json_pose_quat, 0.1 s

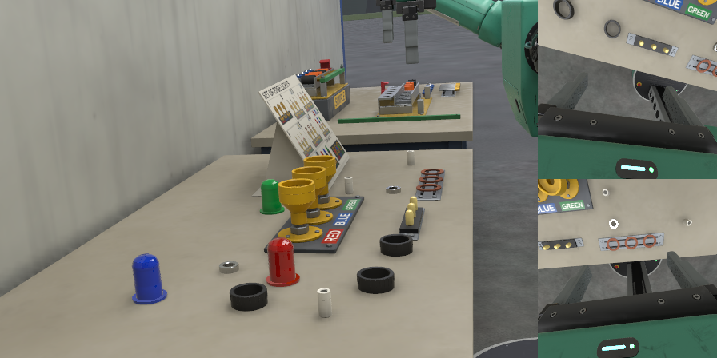R 424 0 370, 0 0 -100, 0 -100 0, 110. L 374 416 353, 0 0 -100, 0 -100 0, 110. Base. Camera 379 1703 442, 20 -95 -23, -98 -19 -8
{"right": {"position": [0.424, 0.000, 0.370], "rotation": [0.000, 1.000, 0.000, -0.001], "gripper": 0.110}, "left": {"position": [0.374, 0.416, 0.353], "rotation": [0.000, 1.000, 0.000, 0.000], "gripper": 0.110}, "base": [0.000, 0.000, 0.000]}

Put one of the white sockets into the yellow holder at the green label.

{"right": {"gripper": 0.070}, "left": {"position": [0.374, 0.415, 0.353]}}
